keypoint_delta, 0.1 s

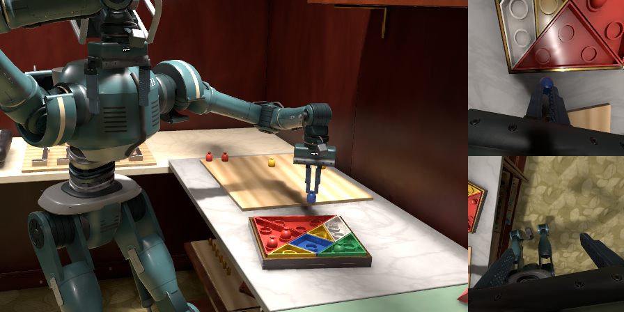R -221 201 1087, 0 100 0, -66 0 -75, 110. L 230 495 1459, 0 100 -1, -99 0 17, 11. Base. Camera 600, 1 27 96, 100 -3 0

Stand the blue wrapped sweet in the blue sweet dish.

R500500500 L490500432512501498490500502 B500500500
